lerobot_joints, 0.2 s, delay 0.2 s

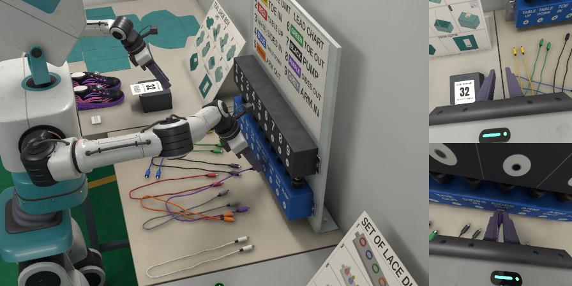R joints 100 14 -116 77 -107 57 -106, 654 -73 927, 52 -1 -85, -2 -100 0, 13. L joints 57 83 -47 126 73 -78 42, 464 361 1021, 50 -1 -86, -2 -100 0, 27. Torso joints 382. Base. Camera 143 -1413 2047, 22 78 -58, 96 -28 -2
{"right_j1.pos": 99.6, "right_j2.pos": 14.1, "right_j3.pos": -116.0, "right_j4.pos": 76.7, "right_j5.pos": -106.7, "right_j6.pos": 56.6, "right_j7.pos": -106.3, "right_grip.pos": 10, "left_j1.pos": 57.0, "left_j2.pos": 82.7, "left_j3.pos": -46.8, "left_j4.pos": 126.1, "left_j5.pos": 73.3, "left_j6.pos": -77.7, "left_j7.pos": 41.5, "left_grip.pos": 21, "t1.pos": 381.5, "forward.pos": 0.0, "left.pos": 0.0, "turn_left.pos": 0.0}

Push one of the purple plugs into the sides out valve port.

{"right_j1.pos": 100.4, "right_j2.pos": 15.1, "right_j3.pos": -116.3, "right_j4.pos": 80.4, "right_j5.pos": -108.0, "right_j6.pos": 57.4, "right_j7.pos": -103.5, "right_grip.pos": 0, "left_j1.pos": 56.9, "left_j2.pos": 82.8, "left_j3.pos": -46.9, "left_j4.pos": 126.1, "left_j5.pos": 73.3, "left_j6.pos": -77.6, "left_j7.pos": 41.6, "left_grip.pos": 21, "t1.pos": 381.6, "forward.pos": 0.0, "left.pos": 0.0, "turn_left.pos": 0.0}
